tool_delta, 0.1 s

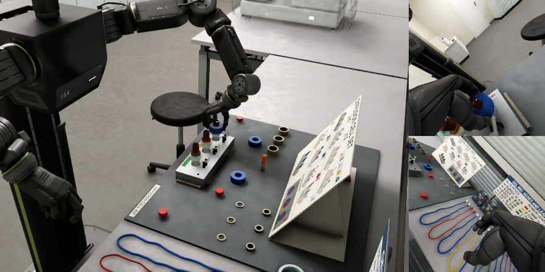R -274 577 598, 0 100 0, 99 0 -16, 42, tips 13 12 105, 20 66 105, 5 67 105, -8 33 55, -18 33 50. L 56 705 1165, 1 100 -1, 94 -1 -33, 40, tips 13 -11 104, 20 -63 105, 5 -63 105, -9 -36 47, -18 -35 43. Base. Camera 1602, 1 54 84, 100 -3 0

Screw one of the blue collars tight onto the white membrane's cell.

R500500500500500500501t500501500i500500500m500500500r500500499l500500500 L501500500501501545485t500476495i498512497m500510497r500500500l500500500 B500500500
